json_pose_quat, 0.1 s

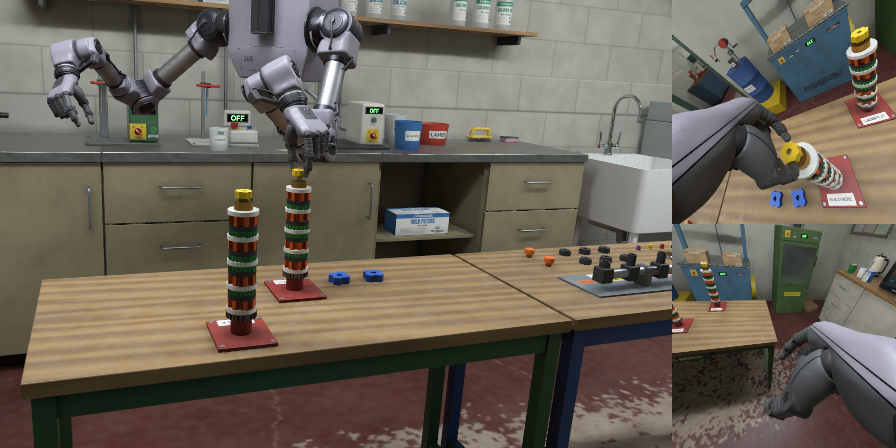R 483 -317 323, -18 42 -89, 95 31 -5, 40, tips 15 9 124, 24 84 126, 5 43 74, -11 40 66, -27 38 59. L 500 394 282, 0 0 -100, -35 -94 0, 21, tips 15 -22 124, 23 -71 125, 5 -43 74, -11 -40 66, -27 -37 59. Base. Camera 1645 1095 493, -86 -46 -24, -48 88 6
{"right": {"position": [0.483, -0.317, 0.323], "rotation": [0.202, -0.575, -0.784, -0.118], "gripper": 0.040, "thumb": [0.015, 0.009, 0.124], "index": [0.024, 0.084, 0.126], "middle": [0.005, 0.043, 0.074], "ring": [-0.011, 0.040, 0.066], "little": [-0.027, 0.038, 0.059]}, "left": {"position": [0.500, 0.394, 0.282], "rotation": [0.001, -0.984, 0.180, -0.002], "gripper": 0.021, "thumb": [0.015, -0.022, 0.124], "index": [0.023, -0.071, 0.125], "middle": [0.005, -0.043, 0.074], "ring": [-0.011, -0.040, 0.066], "little": [-0.027, -0.037, 0.059]}, "base": [0.000, 0.000, 0.000]}

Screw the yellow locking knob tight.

{"right": {"gripper": 0.039, "index": [0.023, 0.084, 0.125], "middle": [0.005, 0.043, 0.073]}, "left": {"position": [0.500, 0.393, 0.282], "rotation": [0.000, -0.983, 0.181, -0.001], "thumb": [0.015, -0.021, 0.124], "index": [0.023, -0.071, 0.126], "middle": [0.005, -0.044, 0.074], "ring": [-0.012, -0.040, 0.065], "little": [-0.027, -0.038, 0.059]}}
